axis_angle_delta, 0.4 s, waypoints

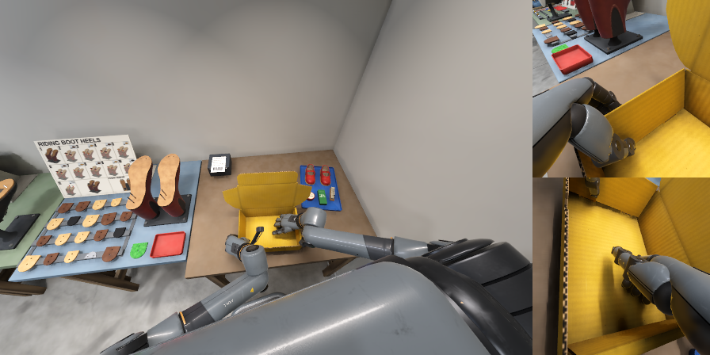R 383 -215 6, -11 -10 -99, 77 62 -15, 0, tips 67 95 80, 27 81 105, 6 82 108, -16 79 106. L 407 3 33, 38 -26 -89, -48 -88 5, 23, tips 18 -27 122, 25 -65 123, 6 -68 123, -14 -66 121. Base. Head -17 52. Camera 117 -22 805, 59 -18 -78, -30 -95 0

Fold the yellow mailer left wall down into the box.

right position: -0.3 -0.1 -1.4; rotation: -0.29 0.95 -0.10 2.6; index: 0.0 0.0 -0.1; middle: 0.0 2.0 0.7; ring: 0.0 0.0 0.0
left position: -0.1 0.6 0.1; rotation: 0.08 0.05 1.00 3.8; gripper: 0.2; thumb: -0.1 -1.4 -0.3; index: 0.0 0.9 -0.1; middle: 0.0 0.6 0.0; ring: 0.0 0.4 0.0
base: 0.0 0.0 0.0
head: 0.2 -0.1
